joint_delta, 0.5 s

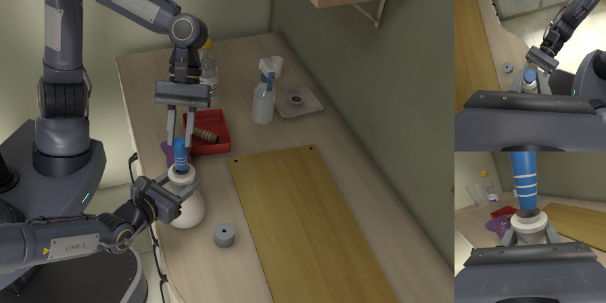R joints 15 49 35 114 -82 -30 13, 460 100 120, 25 96 -16, 97 -25 0, 53. L joints -44 14 -42 93 28 67 98, 459 94 249, 15 -60 -79, -97 -25 0, 26. Torso joints 397. Base. Camera 801 -516 918, -25 66 -71, 93 37 2

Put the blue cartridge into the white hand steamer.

R499498500500499502503490 L519510507547520450453474 B500500500
